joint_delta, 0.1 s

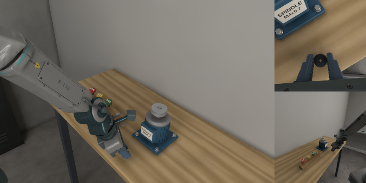R joints 104 4 39 140 -42 13 -125, 200 -372 897, 8 -44 -89, -99 -15 -2, 25. Torso joints 429. Base. Camera -243 -315 1437, 82 -16 -55, -15 -99 5

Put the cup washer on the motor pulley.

R565444547469758548233475 B500500500
